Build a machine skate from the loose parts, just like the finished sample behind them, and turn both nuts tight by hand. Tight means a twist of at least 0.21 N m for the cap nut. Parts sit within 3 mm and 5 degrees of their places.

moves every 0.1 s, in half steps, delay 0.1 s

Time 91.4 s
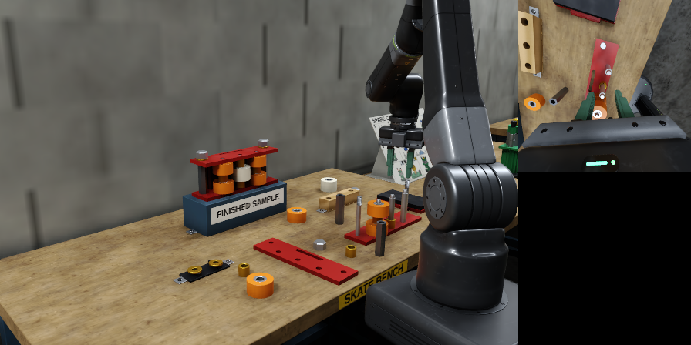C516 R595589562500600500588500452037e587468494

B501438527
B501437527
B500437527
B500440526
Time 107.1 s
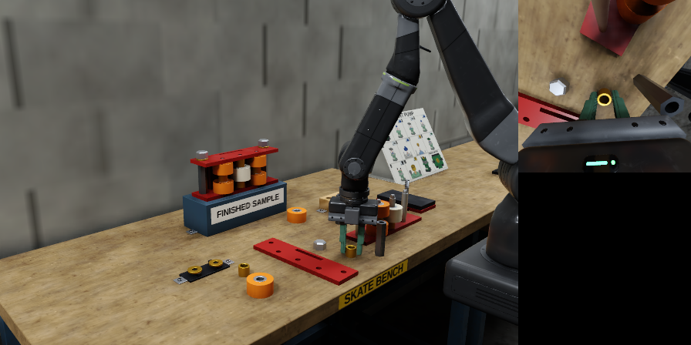C516 R555624516500600500596500473024e577478494

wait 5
R502486500
R504470502
R509446507
R513426515
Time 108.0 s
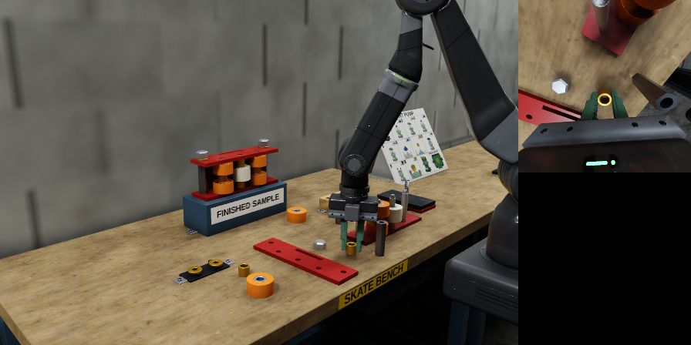C516 R555621516500600500596500474024e580476494

R522414524
R533416535
R544428548
R551440560
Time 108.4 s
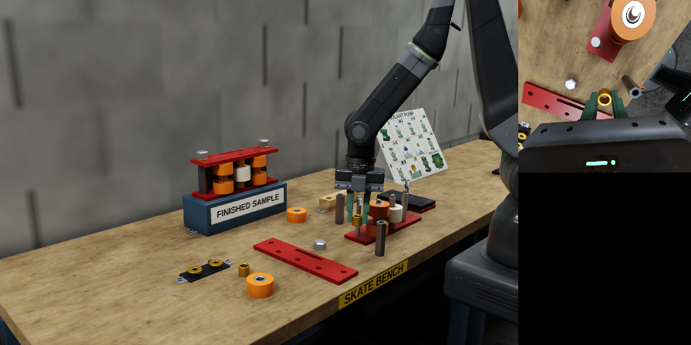C516 R560604521500600500596500474024e599466493

R558456569
R563470573
R565488577
R567500578
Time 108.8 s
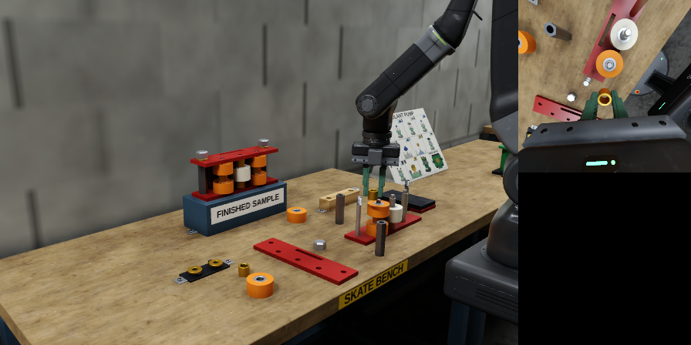C516 R571594534500600499596500474024e612462495

R565508575
R558510565
R540508547
R525504528
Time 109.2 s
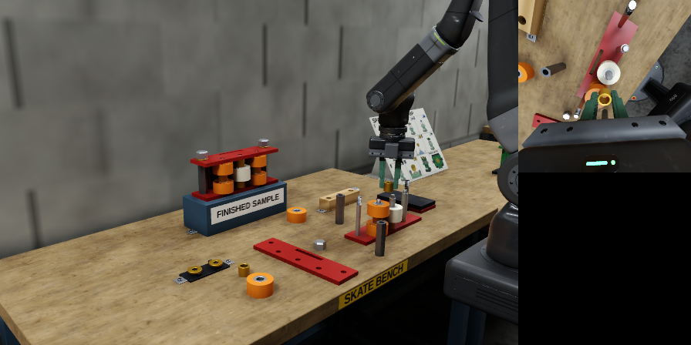C516 R586594552499600499596500473024e615463503

R511502513
R504502504
hold
hold
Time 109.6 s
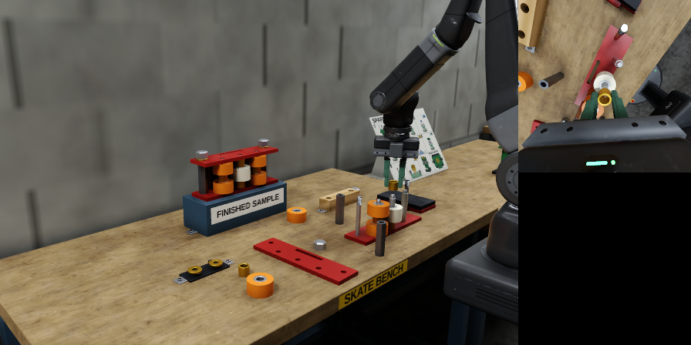C516 R589595556500600500596500474024e615463505

hold
hold
hold
R500500498
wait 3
R500506498
R500514498
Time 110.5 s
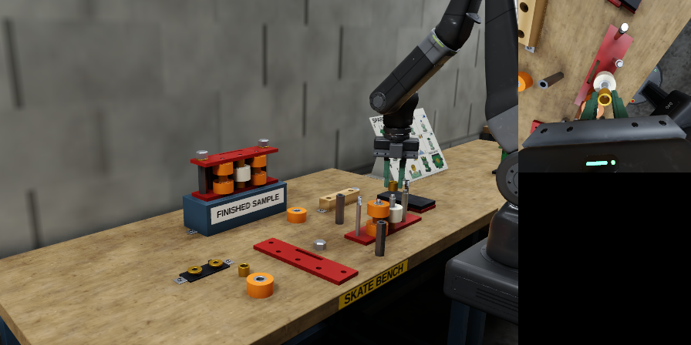C516 R589596556500600500596500474024e615463505

R500522498
R502528500
R502534500
R502536498
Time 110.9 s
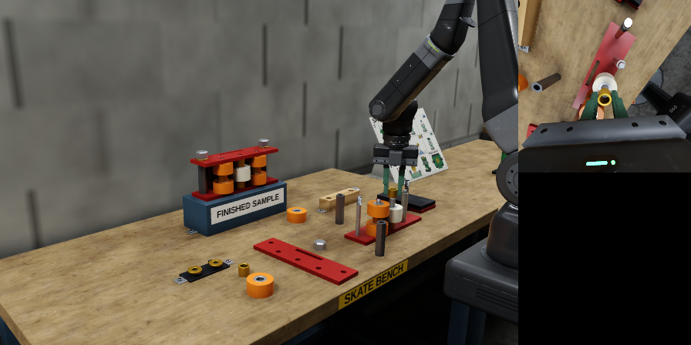C516 R589601555500600500596500474024e612465508

R500528498
R500516498
hold
hold
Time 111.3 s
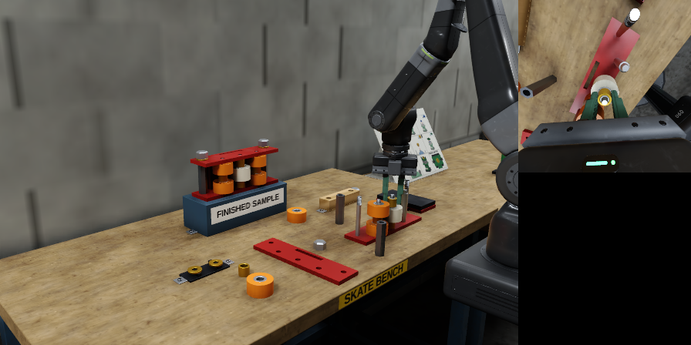C516 R589607555500600500596500474024e607468513

hold
R502500500500500500513
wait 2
R500498498
hold
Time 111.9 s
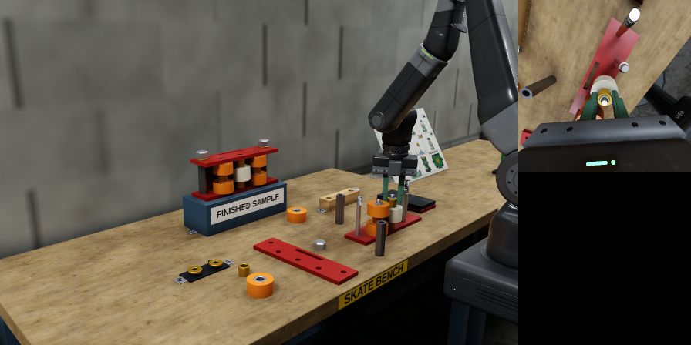C516 R589607555500600500596500474036e607468513

hold
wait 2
R502486500
R500470500500500500538
R492452501500496500500
